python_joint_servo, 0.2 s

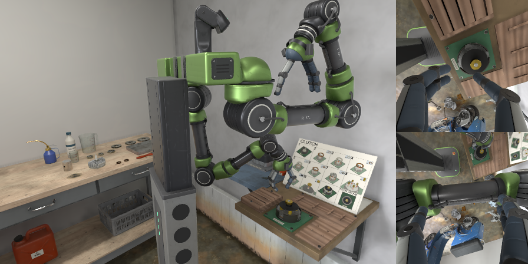R joints 0 79 129 0 112 0, 260 -219 1487, 0 0 -100, 100 0 0, 126, tips 0 -75 146, 12 74 147, -12 74 147. L joints -40 0 129 -17 -91 -159, 405 -7 1009, 1 0 -100, 98 -21 1, 41, tips 0 30 146, 12 -29 146, -12 -29 147. Torso joints 681. Base. Camera -311 -839 1576, 34 90 -27, 93 -36 -4
right.servo_j([-0.009, 1.385, 2.246, -0.005, 1.954, 0.005])
right.gripper.move(0.126)
right.move_thumb(0.000, -0.075, 0.146)
right.move_index(0.012, 0.074, 0.147)
right.move_middle(-0.012, 0.074, 0.147)
left.servo_j([-0.697, 0.002, 2.244, -0.304, -1.597, -2.769])
left.gripper.move(0.041)
left.move_thumb(0.000, 0.030, 0.146)
left.move_index(0.012, -0.029, 0.146)
left.move_middle(-0.012, -0.029, 0.147)
torso.move(0.681)
base.move(0.000, 0.000, 0.000)

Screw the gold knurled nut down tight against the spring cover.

right.servo_j([-0.008, 1.384, 2.244, -0.005, 1.957, 0.005])
left.servo_j([-0.700, 0.004, 2.257, -0.305, -1.618, -2.772])
left.gripper.move(0.042)
